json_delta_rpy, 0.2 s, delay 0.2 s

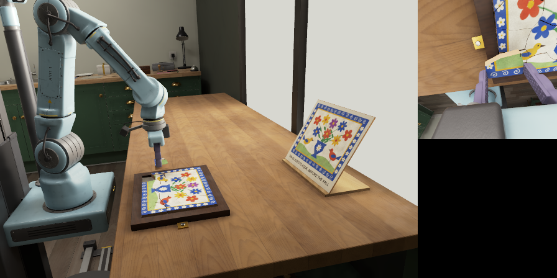R 363 -92 67, 0 0 -100, 1 -100 0, 57. Base. Camera 359 -998 397, 17 94 -30, 98 -20 -5

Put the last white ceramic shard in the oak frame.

{"arm": {"position": {"x": -9.7, "y": -4.6, "z": -5.1}, "grip": 0.71}}
